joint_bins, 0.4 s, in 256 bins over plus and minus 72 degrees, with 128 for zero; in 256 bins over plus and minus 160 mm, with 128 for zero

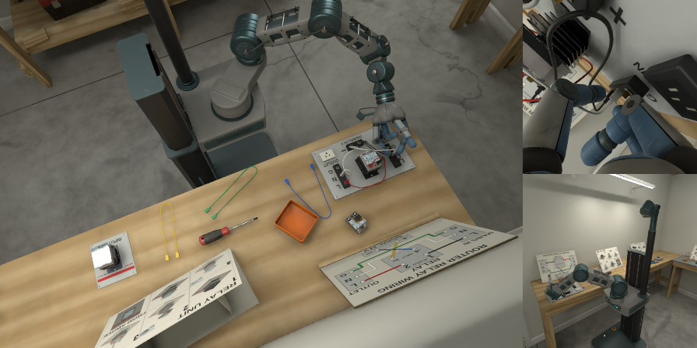R joints -41 71 60 77 57 6 -50, 495 -395 908, -17 -87 -46, 99 -16 -6, 20, tips 0 -20 157, -24 0 99, 0 18 157, -126 0 136. Torso joints 574. Base. Camera -39 -739 1996, 8 38 -92, 92 -37 -7

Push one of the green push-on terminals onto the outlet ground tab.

124 131 127 126 129 131 126 31 128 128 128 128 128 128 128 128 128 128 128 128 127 128 128 128
